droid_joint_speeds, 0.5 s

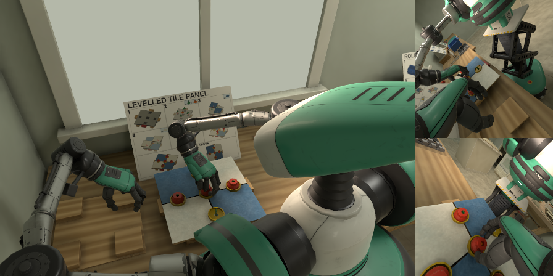R joints 97 4 -100 62 121 -108 -135, 437 6 86, 0 0 -100, -97 -25 0, 36, tips 15 21 125, 24 73 126, 6 72 125, -10 41 66, -21 39 59. L joints 105 65 -98 91 130 -90 -91, 444 271 155, 1 1 -100, 44 90 1, 42, tips 15 -18 124, 24 -75 126, 6 -75 125, -10 -40 66, -21 -39 60. Torso joints 254. Base. Camera -136 375 798, 67 -44 -60, -55 -84 0

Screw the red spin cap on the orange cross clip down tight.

[-0.01, 0.02, 0.01, 0.01, 0.01, 0.02, 0.06, 0.89, 0.000, 0.016, 0.000, 0.000, -0.019, 0.000, 0.000, -0.015, 0.000, 0.000, 0.000, 0.000, 0.000, 0.000, 0.000, 0.00, 0.00, 0.00, 0.00, 0.00, 0.00, 0.00, 0.57, 0.000, 0.000, 0.000, 0.000, 0.000, 0.000, 0.000, 0.000, 0.000, 0.000, 0.000, 0.000, 0.000, 0.000, 0.000, 0.000, 0.000, 0.000, 0.000]
